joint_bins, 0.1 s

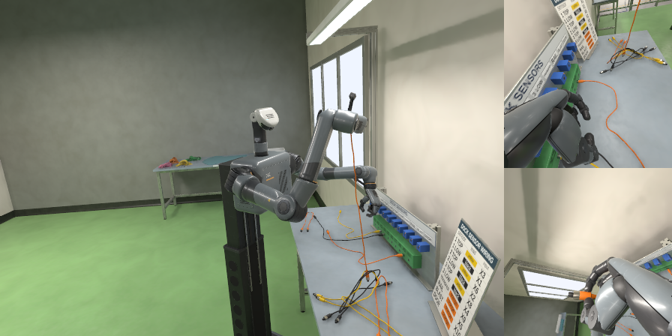R joints 70 24 -6 100 111 -77 97, 446 84 741, -73 67 12, 59 70 -40, 1, tips 16 33 107, 25 56 109, 6 45 64, -14 43 56. L joints -18 62 17 117 83 -83 -2, 393 411 202, -40 -17 -90, -88 37 32, 12, tips 17 -26 107, 26 -66 109, 6 -44 75, -13 -41 67. Torso joints 811. Base. Camera 944 -1156 849, -62 75 -22, 78 62 -9

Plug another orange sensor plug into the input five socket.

128 128 128 127 128 128 128 0 128 128 128 128 127 128 128 128 128 128 128 128 128 128 128 128 128 128 128 34 128 128 128 128 128 128 128 128 128 128 128 128 128 128 128 128
